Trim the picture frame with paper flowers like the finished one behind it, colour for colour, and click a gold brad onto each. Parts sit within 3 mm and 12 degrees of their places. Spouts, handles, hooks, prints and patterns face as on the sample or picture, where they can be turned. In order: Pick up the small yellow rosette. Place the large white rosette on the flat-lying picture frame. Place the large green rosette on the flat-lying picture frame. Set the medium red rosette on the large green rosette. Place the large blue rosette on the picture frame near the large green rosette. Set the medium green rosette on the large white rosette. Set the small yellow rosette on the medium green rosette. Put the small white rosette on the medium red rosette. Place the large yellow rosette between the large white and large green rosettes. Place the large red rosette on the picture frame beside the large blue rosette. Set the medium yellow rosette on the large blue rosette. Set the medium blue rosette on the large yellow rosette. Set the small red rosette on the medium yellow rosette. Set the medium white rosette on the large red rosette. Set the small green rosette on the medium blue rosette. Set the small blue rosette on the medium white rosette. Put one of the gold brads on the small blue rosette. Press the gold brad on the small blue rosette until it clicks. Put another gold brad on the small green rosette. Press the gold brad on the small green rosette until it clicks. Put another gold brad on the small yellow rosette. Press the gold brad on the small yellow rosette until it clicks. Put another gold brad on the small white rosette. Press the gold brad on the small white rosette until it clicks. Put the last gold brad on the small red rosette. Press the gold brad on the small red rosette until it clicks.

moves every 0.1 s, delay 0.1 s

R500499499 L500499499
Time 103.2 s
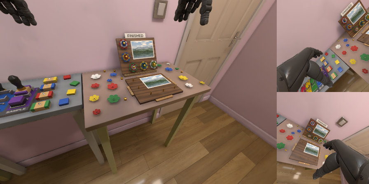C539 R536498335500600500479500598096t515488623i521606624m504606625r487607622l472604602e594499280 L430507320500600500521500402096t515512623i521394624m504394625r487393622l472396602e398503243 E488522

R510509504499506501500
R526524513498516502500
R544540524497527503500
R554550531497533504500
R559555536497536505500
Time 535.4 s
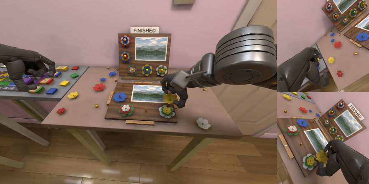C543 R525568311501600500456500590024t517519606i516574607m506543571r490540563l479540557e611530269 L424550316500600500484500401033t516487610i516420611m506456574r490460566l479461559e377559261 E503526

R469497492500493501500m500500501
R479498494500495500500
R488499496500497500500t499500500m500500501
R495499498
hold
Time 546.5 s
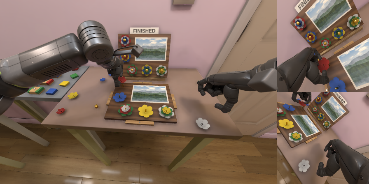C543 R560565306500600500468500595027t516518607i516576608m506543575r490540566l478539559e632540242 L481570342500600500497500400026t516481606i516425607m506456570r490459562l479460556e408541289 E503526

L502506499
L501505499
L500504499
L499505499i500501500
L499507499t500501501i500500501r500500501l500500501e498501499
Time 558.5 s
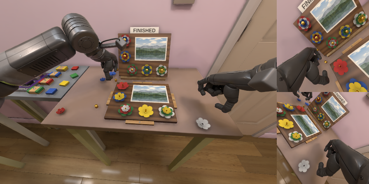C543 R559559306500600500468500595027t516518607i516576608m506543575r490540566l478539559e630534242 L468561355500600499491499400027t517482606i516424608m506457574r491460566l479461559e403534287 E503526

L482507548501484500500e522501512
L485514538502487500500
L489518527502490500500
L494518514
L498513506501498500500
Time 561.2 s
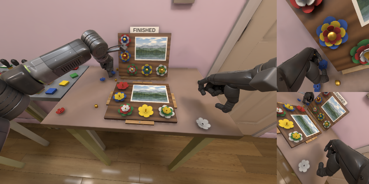C543 R559559306500600500468500595027t516518607i516576608m506543575r490540566l478539559e630534242 L461572373500600500512500401018t516478606i517432607m506457570r490460562l478460556e410539292 E503526

L503476474t500499500e490487493
L506481462500502500500
L508489452500502500500
L509495448499503500500
L511498447499503500500m500500501
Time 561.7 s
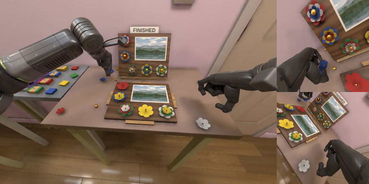C543 R559559306500600500468500595027t516518607i516576608m506543575r490540566l478539559e630534242 L464563356500600501509501400017t516477606i517433607m506457570r490460562l478460556e401535287 E503526

L514498448499503500500r500500501e489496492
L517498448m500500502l501501501e494494495
L520498449499502500500e500494499
L525499452499503500500r500500501e508494504
L531498456499503500500m500500501l500500501
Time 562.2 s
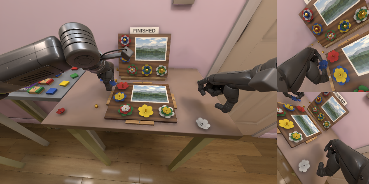C543 R560565306500600500468500595027t516518607i516576608m506543575r490540566l478539559e632540242 L474569330500600501504501400017t516477606i517433607m506457572r490460563l479461557e401538285 E503526

L536498460500503500500
L540498464500503500500
L541498470499503500500r500500501e535480512
L539498475e534475508
L532497480500502500500m500500501e531481506
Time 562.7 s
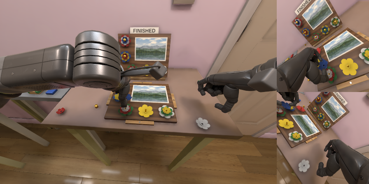C543 R560565306500600500468500595027t516518607i516576608m506543575r490540566l478539559e632540242 L494568312500600500499500400017t516477606i517433607m506457572r490460564l479461558e417530291 E503526

L525498485e526492506
L516500490e517493503
L509498494e509492500
L503499496e503497500
Le500499500
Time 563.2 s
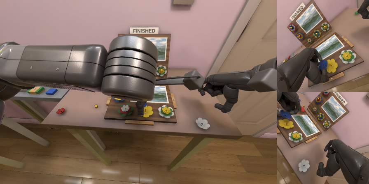C543 R560565306500600500468500595027t516518607i516576608m506543575r490540566l478539559e632540242 L504568306500600500498500400017t516477606i517433607m506457573r490460565l479461558e425526292 E503526

hold
hold
hold
hold
hold
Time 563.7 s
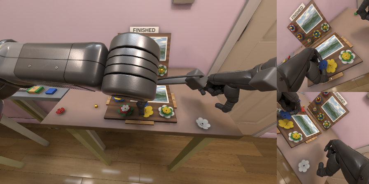C543 R559559306500600500468500595027t516518607i516576608m506543575r490540566l478539559e630534242 L502562306500600500498500400017t516477606i517433607m506457573r490460565l479461558e423519292 E503526

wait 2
L501501500500502499500
L504503500500503498500
L505504499500504497500
L505504499500504497500
L504505499500504498500
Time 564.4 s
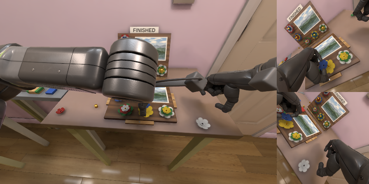C543 R559559306500600500468500595027t516518607i516576608m506543575r490540566l478539559e630534242 L505564306503600500493500400017t516477606i517433607m506457573r490460565l479461558e423522293 E503526

L503506499500504499500
L501506499
L499505499
L499504499
L499504499
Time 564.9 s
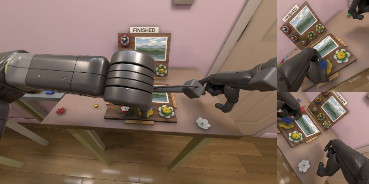C543 R559559306500600500468500595027t516518607i516576608m506543575r490540566l478539559e630534242 L505567306504600500489500401017t516477606i517433607m506457573r490460565l479461558e423524293 E503526

L499506499i500501500
L499507499t500501500i500499500
L499506500t500502500i500498500
L499503499t500503500i500498500
Lt500503500i500497500
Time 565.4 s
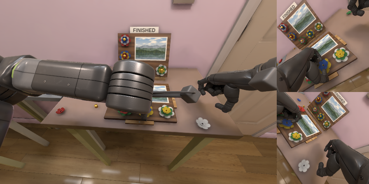C543 R559559306500600500468500595027t516518607i516576608m506543575r490540566l478539559e630534242 L506570306504600500489500401020t516479606i517431608m506457573r490460565l479461558e423526294 E503526

L499498499t499505501i499494500
L499495500t499503500i499494500m500500501r500500501l500500501
L498491500t500497500i500501500
L492487499500501500500t500497499
L483485499500503500500m500500498r500500499l500500499e481494492
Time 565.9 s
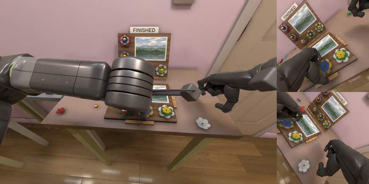C543 R559559306500600500468500595027t516518607i516576608m506543575r490540566l478539559e630534242 L504567306504600500489500401023t516480606i517428608m506457574r490460566l479461559e421525293 E503526

L470487500501505500500t501497500m500500501r500500501l500500501e466498487
L459492501501506500500t501500500i500502499m500499500r499500500l501500500e454505482
L451496501501507500500i499500500m500500501r500500501l500500501
L448499501500508500500t500499500i500501500
L447499500500508501500i500499500
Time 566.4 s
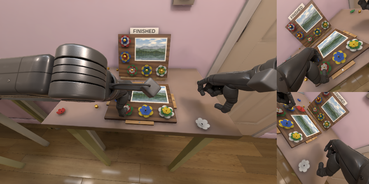C543 R560565306500600500468500595027t516518607i516576608m506543575r490540566l478539559e632540242 L486570307504600501478502403021t517479606i517430607m506457574r490460566l478461560e400534283 E503526

L447499500501508501500
L447499501501508500500i500499500
L447499501501508500500
L447499501501508501500
L448499501501508501500
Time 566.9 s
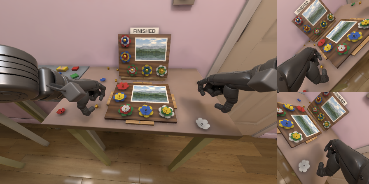C543 R560565306500600500468500595027t516518607i516576608m506543575r490540566l478539559e632540242 L459570308503600502464503407019t517477606i517429607m506457574r490460566l478461560e376544260 E503526

L448500501501507501500
L448500501501507501500
L451501501501507501500
L455504501501507500500
L464508501501506500500
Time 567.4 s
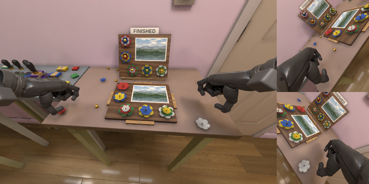C543 R560565306500600500468500595027t516518607i516576608m506543575r490540566l478539559e632540242 L433571309503600503453504412019t517477606i517429607m506457574r490460566l478461560e366550236 E503526

L474511500500504501500
L485510500500503501500
L494508499
L499504499
hold
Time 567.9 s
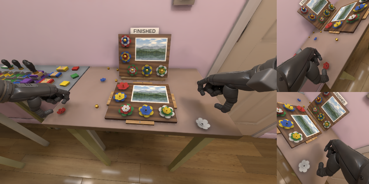C543 R561565306500600500468500595027t516518607i516576608m506543575r490540566l478539559e632540242 L425576309502600503449504414019t517477606i517429607m506457574r490460566l478461560e365552229 E503526

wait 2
L500499499
L500502499
L500507499
L501510499
L501509499
